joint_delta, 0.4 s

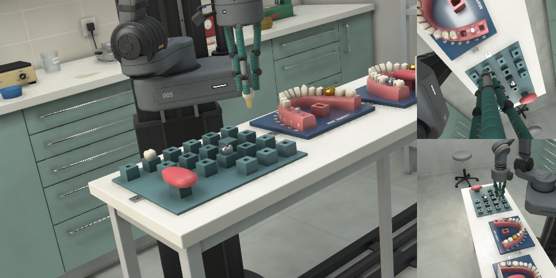R joints 26 -89 1 125 -18 64 -86, 316 147 103, 1 -2 -100, 75 66 -1, 25. Torso joints 754. Base. Camera 1458 -62 390, -94 9 -32, 14 98 -14

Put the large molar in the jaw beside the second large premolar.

R401466542452504503463496 B500500500
